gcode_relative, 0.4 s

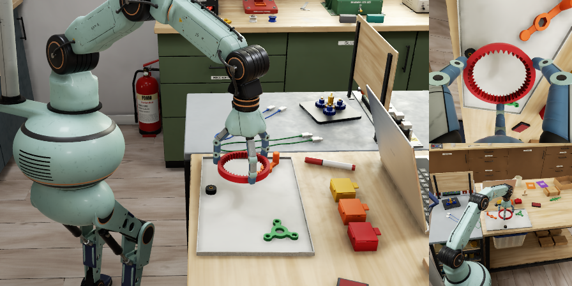R -212 -630 973, -1 0 -100, 11 -99 0, 119, tips 0 -69 147, 57 33 147, -58 33 147. Base. Camera -1220 -1010 1621, 80 36 -48, 41 -91 0

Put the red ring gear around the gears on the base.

G91 G1 X0.0 Y0.0 Z0.0 A0.0 B0.0 C0.0 S104.0
M100 (base) 55.5 16.8 0.0
